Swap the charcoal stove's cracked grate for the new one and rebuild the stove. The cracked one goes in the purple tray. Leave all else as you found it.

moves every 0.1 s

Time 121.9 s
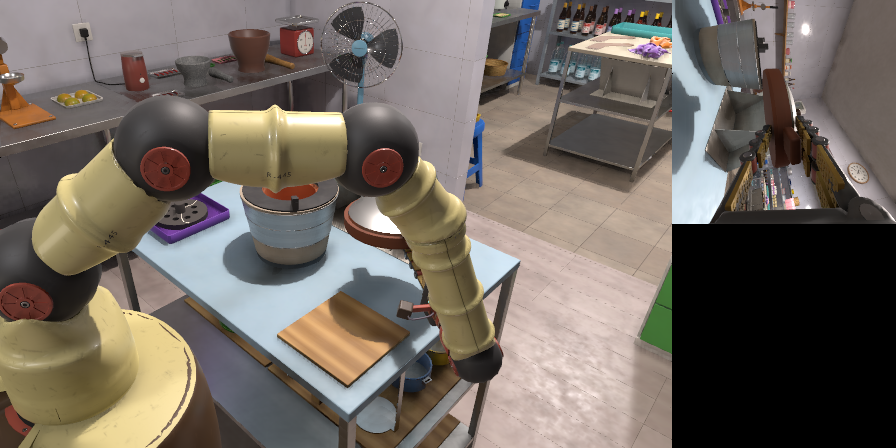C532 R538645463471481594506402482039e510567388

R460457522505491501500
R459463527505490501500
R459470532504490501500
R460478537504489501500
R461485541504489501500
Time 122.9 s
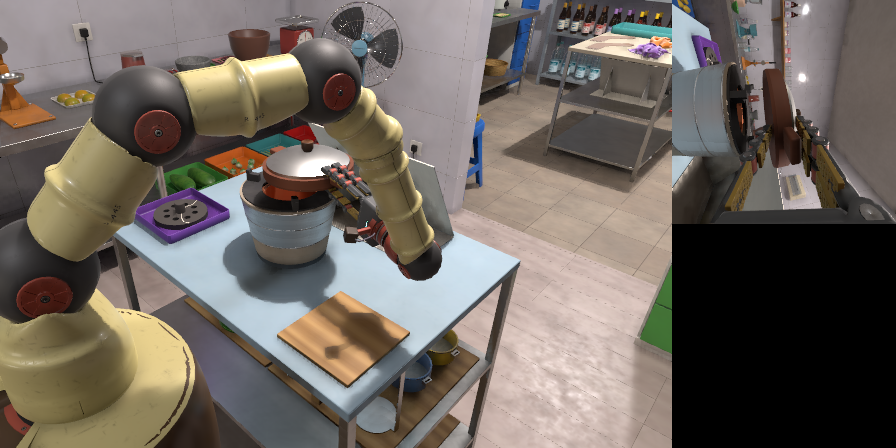C532 R499634502440481577512402485039e494556417

R482504528504495502500
R490500514
R496498504503499502500
hold
hold
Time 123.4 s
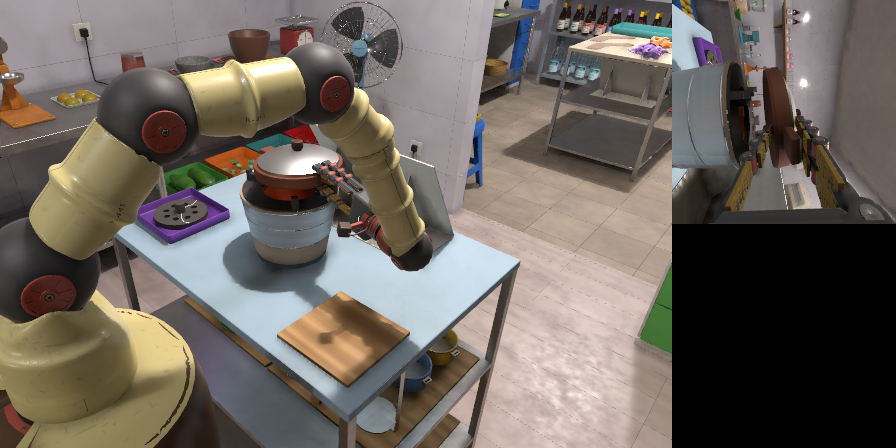C532 R495635507437481575512402486039e492559423

R500496500505500504500
hold
R499497500505500503500
hold
R499495498504500503500
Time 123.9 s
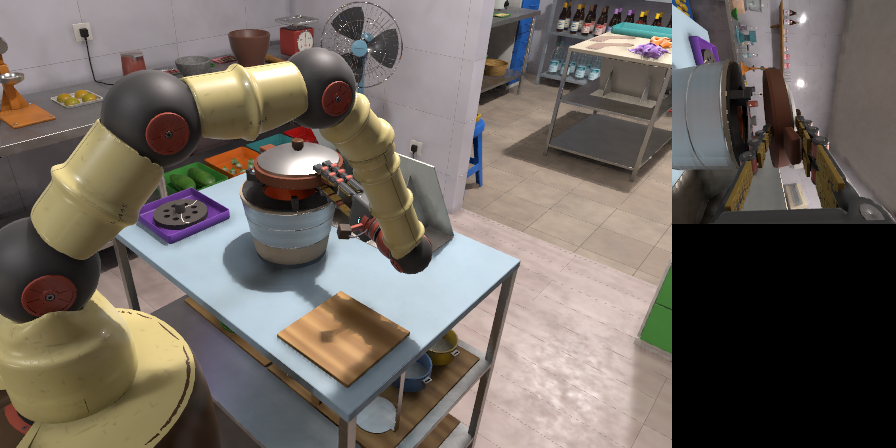C532 R495636508437479575513402483039e493561424

hold
R500496499504500503500
hold
hold
hold
hold
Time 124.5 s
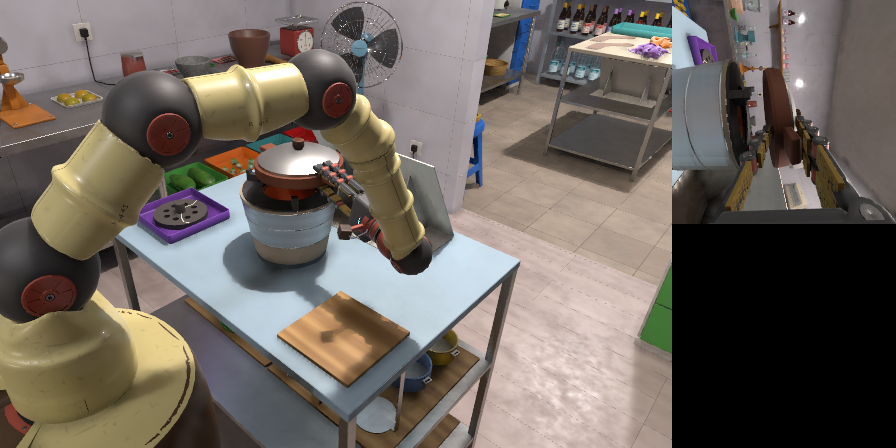C532 R496636507437478575514402483039e493561424

R499495498
R499495497
hold
hold
hold
R492497507504501503500
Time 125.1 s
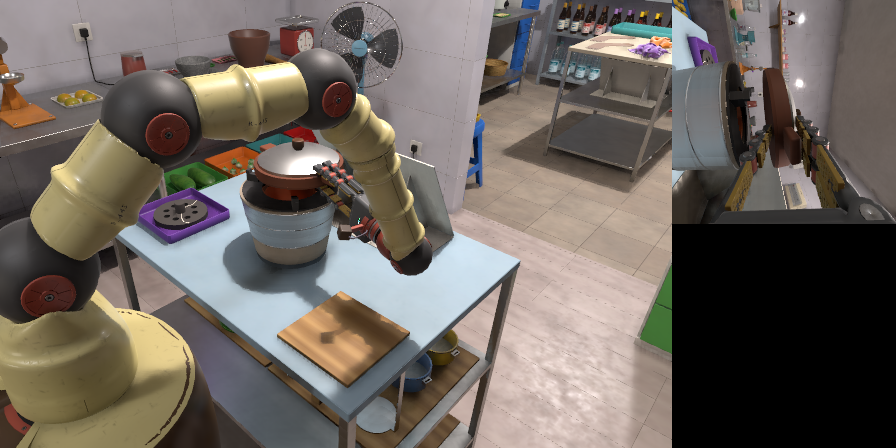C532 R496635507437478575514402483039e493561424

R485499513
R483503514
R487506511502500502500
R494509505501500501500
R498509500500500500500
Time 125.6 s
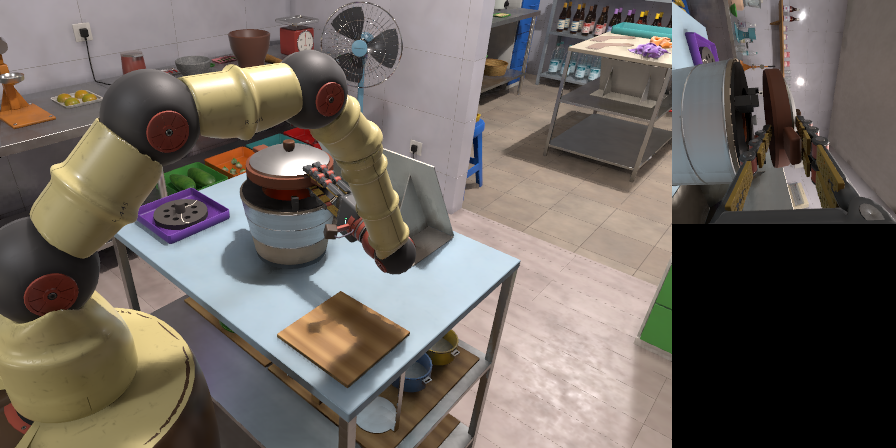C532 R489640513438479576514402484039e490563428

R500505497498500498500
R500502498497500497500
R500500498496500496500
R500502498494500494500
R501502499489500491500
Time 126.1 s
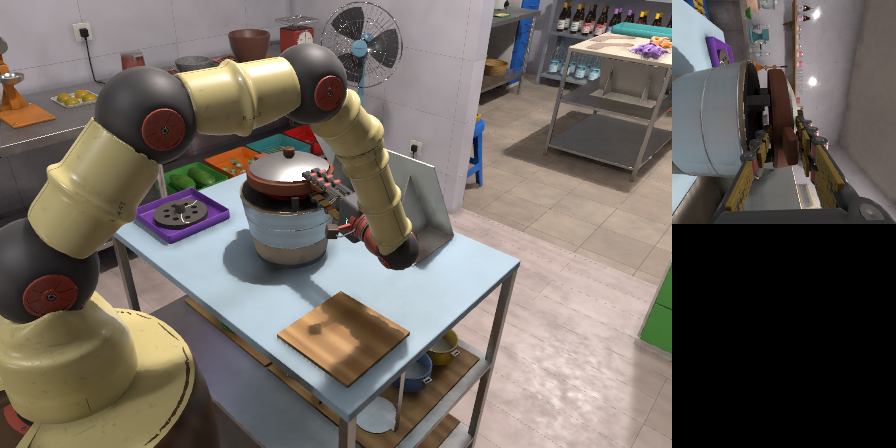C532 R490642512437490577507401492038e490559426

R500503498489500490500
R500500498491500492500
R500499499493501494500
hold
R499500499497500497500
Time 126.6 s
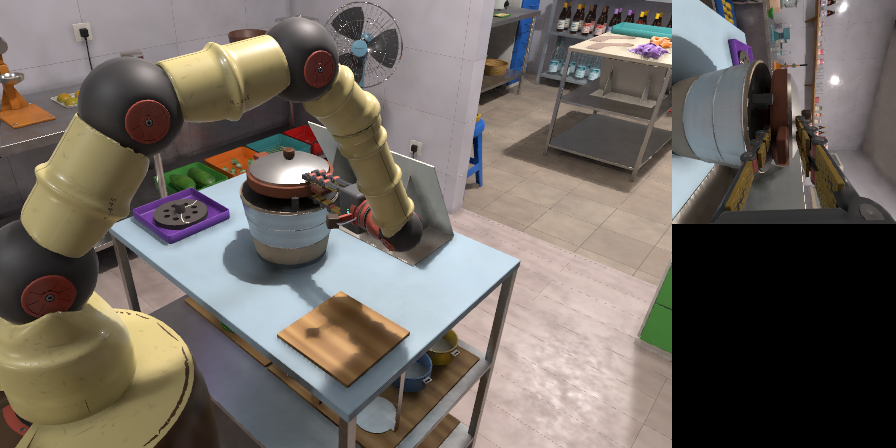C532 R490643512437506577496400504037e487551424

R499500499
hold
hold
R499499499498500498510
R499499499498500498506
hold
